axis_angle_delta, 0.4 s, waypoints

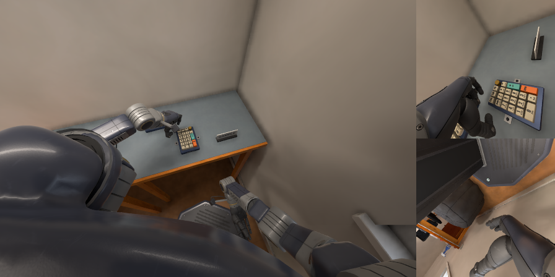R 108 -148 657, -73 -62 27, -19 -19 -96, 96, tips 15 -12 123, 21 106 124, 4 106 125, -13 107 122, -28 104 102. L 409 306 871, -1 0 -100, -100 6 1, 30, tips 15 -16 107, 16 -78 108, 7 -44 74, -10 -40 66, -21 -39 59. Base. Camera 96 26 1437, 49 18 -86, 34 -94 0

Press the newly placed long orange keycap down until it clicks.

right position: 0.0 -0.1 0.0; rotation: 0.82 -0.36 0.44 0.6
left position: 1.2 6.0 1.7; rotation: -0.01 0.00 -1.00 25.1; gripper: 2.9; thumb: 0.1 0.1 -0.1; index: 0.0 0.0 0.0; middle: 0.0 0.0 0.0; ring: 0.0 0.0 0.0; little: -0.1 0.0 0.0
base: 0.0 0.0 0.0
